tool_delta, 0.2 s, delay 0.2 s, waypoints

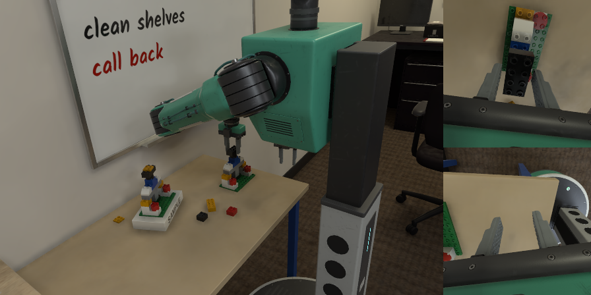R 239 708 1307, 0 100 -2, 92 -1 -39, 44. L 7 661 1353, 0 100 1, 83 1 -56, 44. Base. Camera 817, -3 43 90, 100 6 0

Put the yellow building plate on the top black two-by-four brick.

R500500500 L499502485500500499500 B500500500
